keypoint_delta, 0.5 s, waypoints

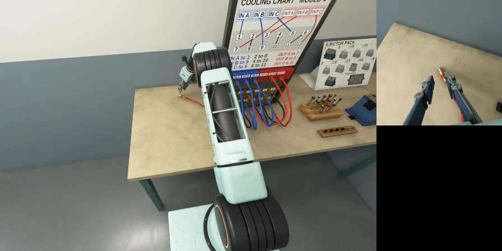R -35 603 796, -30 91 28, 69 1 72, 30. Base. Head -9 50. Camera 690, 0 77 64, 100 0 0

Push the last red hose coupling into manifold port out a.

R496560513510505492510504493 B500500500
